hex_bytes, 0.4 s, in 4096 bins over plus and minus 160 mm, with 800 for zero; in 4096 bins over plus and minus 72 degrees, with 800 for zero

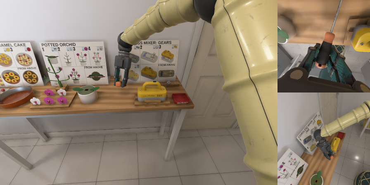R -105 378 579, -16 90 -40, 96 4 -28, 32. Camera 513, 0 61 79, 100 0 0

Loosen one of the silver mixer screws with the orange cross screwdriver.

7C47F45F495D61A9B0FFF
